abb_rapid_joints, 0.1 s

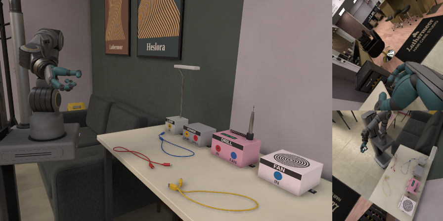R joints 101 -29 11 137 85 41 15, 223 -354 379, 96 -25 -9, -27 -84 -47, 17, tips 14 18 90, 14 59 92, 5 37 63. Torso joints 537. Base. Camera 277 -1050 460, 27 93 -23, 96 -27 4
MoveAbsJ [100.9,-28.8,11.1,137.3,85.1,40.8,14.8], vmax, fine, tool0;
g_MoveTo 17.1;
Set_thumb [14.1,18.2,90.3];
Set_index [14.1,58.8,91.7];
Set_middle [4.7,36.9,62.6];
Set_torso [537.2];
Set_base [0.0,0.0,0.0];

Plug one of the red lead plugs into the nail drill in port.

MoveAbsJ [96.2,-23.7,20.8,137.0,88.7,27.8,12.8], vmax, fine, tool0;
g_MoveTo 16.0;
Set_thumb [14.1,19.2,90.4];
Set_index [13.7,57.5,91.9];
